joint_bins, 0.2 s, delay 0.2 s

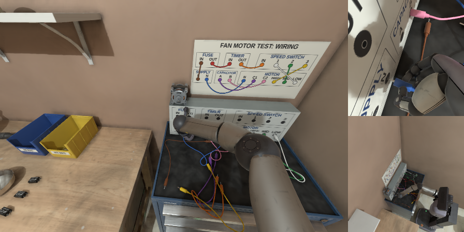R joints 105 6 53 64 91 59 0, 663 4 1001, 63 39 -67, -11 -81 -58, 2, tips 12 28 90, 15 47 92, 5 38 53, -8 36 47. Torso joints 844. Base. Head 6 38. Camera 138 8 1529, 78 8 -61, 10 -100 0

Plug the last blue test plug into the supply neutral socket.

128 128 128 128 128 128 128 0 128 128 128 128 128 128 128 128 128 128 128 128 128 128 128 128 128 128
